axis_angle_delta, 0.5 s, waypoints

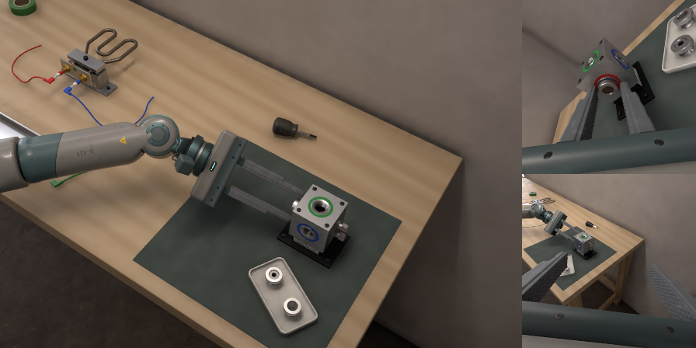R 439 -562 335, 73 54 -43, 57 -82 -7, 128. L 696 -170 64, 17 -94 -29, -77 6 -64, 37. Camera 125 -377 906, 56 26 -78, 48 -87 5

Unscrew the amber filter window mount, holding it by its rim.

right position: 0.0 0.0 0.0; rotation: -0.89 -0.43 -0.14 0.1
left position: 0.0 0.0 0.0; rotation: -0.08 -1.00 0.01 24.2
